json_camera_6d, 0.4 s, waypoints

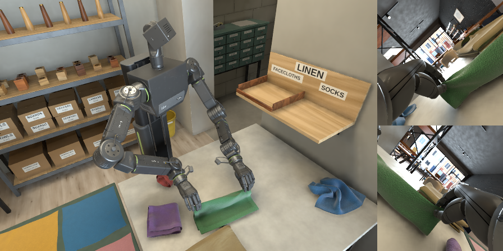R 36 342 951, 35 93 9, 38 -6 -92, 3, tips 14 36 103, 18 50 106, 3 51 105, -11 44 102, -23 46 92. L 250 282 1009, 25 97 5, -22 1 97, 5, tips 14 -36 103, 18 -53 105, 3 -53 105, -11 -48 102, -23 -50 92. Base. Camera 907, -8 -81 -58
{"right": {"position": [0.036, 0.342, 0.951], "rotation": [0.854, -0.357, 0.378, 0.384, -0.056, -0.921], "gripper": 0.003, "thumb": [0.014, 0.036, 0.103], "index": [0.018, 0.050, 0.106], "middle": [0.003, 0.051, 0.105], "ring": [-0.011, 0.044, 0.102], "little": [-0.023, 0.046, 0.092]}, "left": {"position": [0.250, 0.282, 1.009], "rotation": [-0.943, 0.252, -0.218, -0.223, 0.010, 0.975], "gripper": 0.005, "thumb": [0.014, -0.036, 0.103], "index": [0.018, -0.053, 0.105], "middle": [0.003, -0.053, 0.105], "ring": [-0.011, -0.048, 0.102], "little": [-0.023, -0.050, 0.092]}, "base": [0.000, 0.000, 0.000]}

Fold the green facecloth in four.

{"right": {"position": [0.024, 0.345, 1.003], "rotation": [0.854, -0.357, 0.378, 0.385, -0.054, -0.921], "gripper": 0.000, "thumb": [0.014, 0.044, 0.100], "index": [0.017, 0.042, 0.103], "middle": [0.004, 0.047, 0.103], "ring": [-0.011, 0.045, 0.102], "little": [-0.023, 0.046, 0.092]}, "left": {"position": [0.237, 0.285, 1.062], "rotation": [-0.943, 0.253, -0.217, -0.225, -0.001, 0.974], "gripper": 0.000, "thumb": [0.014, -0.042, 0.100], "index": [0.017, -0.046, 0.104], "middle": [0.003, -0.050, 0.104], "ring": [-0.011, -0.048, 0.102], "little": [-0.023, -0.049, 0.092]}, "base": [0.000, 0.000, 0.000]}
